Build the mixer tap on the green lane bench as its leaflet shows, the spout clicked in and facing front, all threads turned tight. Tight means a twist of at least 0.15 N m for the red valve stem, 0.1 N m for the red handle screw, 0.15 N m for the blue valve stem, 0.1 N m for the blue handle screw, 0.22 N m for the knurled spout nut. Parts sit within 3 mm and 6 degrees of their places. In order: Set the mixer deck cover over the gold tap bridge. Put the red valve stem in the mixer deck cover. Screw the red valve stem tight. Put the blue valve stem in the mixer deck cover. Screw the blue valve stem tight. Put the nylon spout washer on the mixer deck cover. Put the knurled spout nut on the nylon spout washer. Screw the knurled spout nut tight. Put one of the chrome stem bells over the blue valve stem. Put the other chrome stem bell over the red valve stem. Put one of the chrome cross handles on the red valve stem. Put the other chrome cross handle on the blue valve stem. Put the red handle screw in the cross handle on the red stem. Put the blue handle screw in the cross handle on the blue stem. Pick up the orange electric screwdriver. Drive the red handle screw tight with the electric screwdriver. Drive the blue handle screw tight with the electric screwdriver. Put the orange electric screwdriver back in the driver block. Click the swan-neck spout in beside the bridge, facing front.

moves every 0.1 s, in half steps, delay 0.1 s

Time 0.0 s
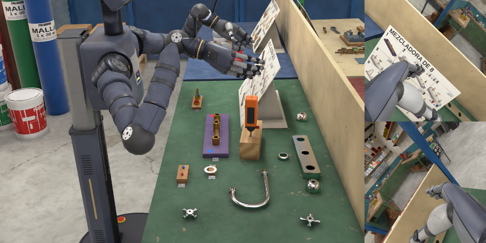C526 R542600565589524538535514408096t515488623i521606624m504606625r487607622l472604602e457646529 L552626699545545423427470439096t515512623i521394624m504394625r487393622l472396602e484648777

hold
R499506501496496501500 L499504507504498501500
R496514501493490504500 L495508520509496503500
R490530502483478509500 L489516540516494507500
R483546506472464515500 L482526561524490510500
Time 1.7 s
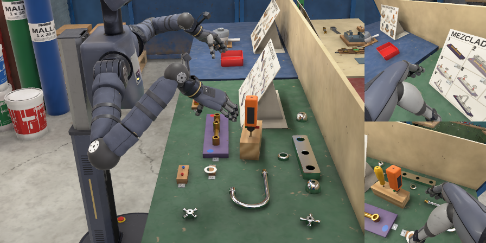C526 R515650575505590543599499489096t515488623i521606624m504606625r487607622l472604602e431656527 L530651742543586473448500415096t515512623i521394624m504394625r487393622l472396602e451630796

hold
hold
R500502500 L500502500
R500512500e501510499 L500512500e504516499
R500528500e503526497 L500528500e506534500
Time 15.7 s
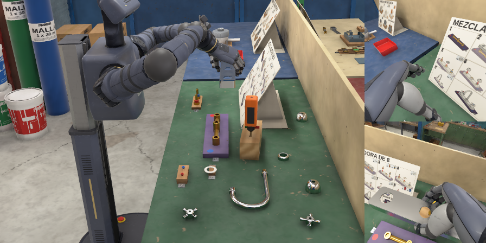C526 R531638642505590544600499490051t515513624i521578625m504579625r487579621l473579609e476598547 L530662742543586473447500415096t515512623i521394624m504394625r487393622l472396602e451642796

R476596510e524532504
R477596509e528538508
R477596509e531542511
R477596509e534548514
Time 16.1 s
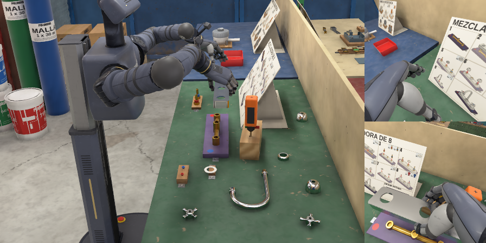C526 R525659645504590544600500491051t515513624i521578625m504579625r487579621l473579609e481605547 L530662742542587473448500415096t515512623i521394624m504394625r487393622l472396602e451642796

R477596509e536552518
R482588507e531550517
R486574506
R492558503
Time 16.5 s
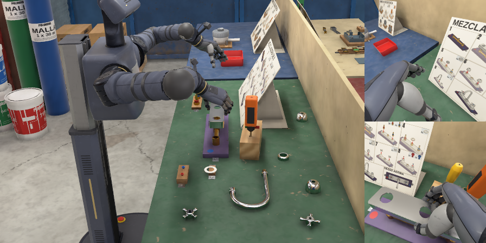C526 R521679647504590544600500491051t515513624i521578625m504579625r487579621l473579609e488615550 L531662742542587473448500415096t515512623i521394624m504394625r487393622l472396602e451642796

R494542500
R497526500
R499514499
hold
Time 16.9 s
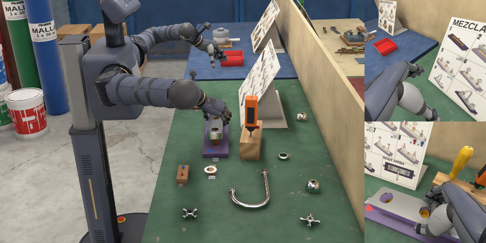C526 R520689647504589544600500491051t515513624i521578625m504579625r487579621l473579609e491623551 L531662742543586473447500415096t515512623i521394624m504394625r487393622l472396602e451642796

R500500500499502499500
hold
R499498501500500500500
hold
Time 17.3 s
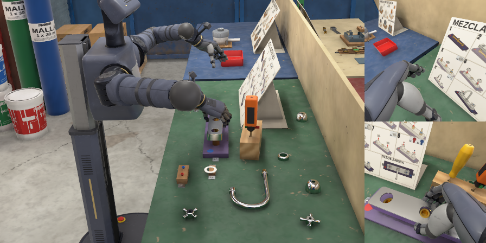C526 R520690647505590544599500490051t515513624i521578625m504579625r487579621l473579609e492624551 L531662742543586473448500415096t515512623i521394624m504394625r487393622l472396602e451642796

R499502499
R499506499
R500508500
R500506500e501500499
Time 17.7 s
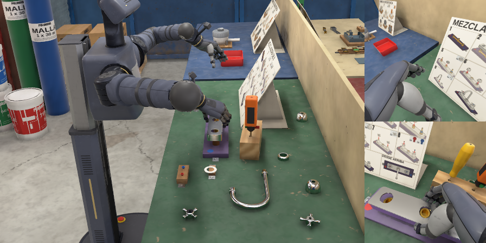C526 R520691647504590544600500490051t515513624i521578625m504579625r487579621l473579609e492625551 L530662742543586473447500415096t515512623i521394624m504394625r487393622l472396602e451642796

R500506500e501500501
R500506500e501502499
R499508499e501504501
R499510499e501506499
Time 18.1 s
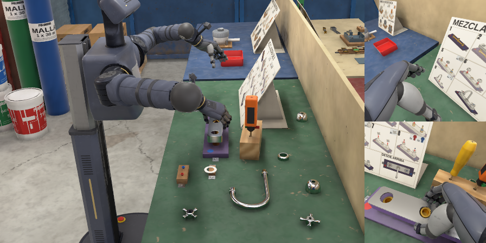C526 R520692647505590544600500490051t515513624i521578625m504579625r487579621l473579609e492625552 L530662742543586473448500415096t515512623i521394624m504394625r487393622l472396602e451642796

Re501506501
hold
R500508500500500503500
Rt500524496i498486498r501498500l501499500
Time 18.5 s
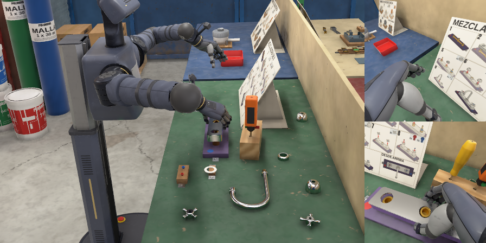C526 R520693647505590544600499490051t516513624i522578625m504579625r487579621l473579609e492626552 L530662742543586473447500415096t515512623i521394624m504394625r487393622l472396602e451642796

hold
hold
R499504499
R499498499
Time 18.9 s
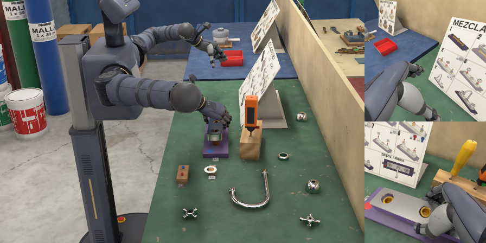C526 R520693647505589544600499491051t515513624i520578625m504579625r488579621l473579609e492626551 L530662742543586473448500415096t515512623i521394624m504394625r487393622l472396602e451642796

R500494500
R501494501
hold
hold
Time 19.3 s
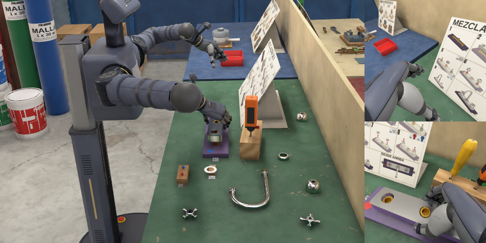C526 R520693647504590544600500490051t515513624i520579625m504579625r488579621l473579609e492625551 L530662742543586473447500415096t515512623i521394624m504394625r487393622l472396602e451642796

R500498500
R497498500
hold
R497498500
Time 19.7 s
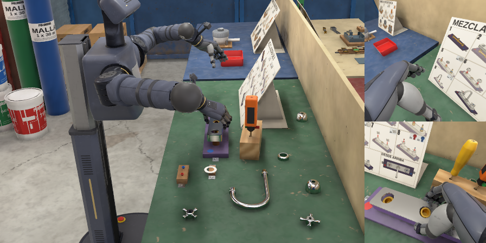C526 R520693647504590544600500490051t515513624i520579625m504579625r488579621l473579609e492625552 L531662742543586473447500415096t515512623i521394624m504394625r487393622l472396602e451642796

R496498499t501524496i501486498m501493498l499499500
hold
R497500497
hold
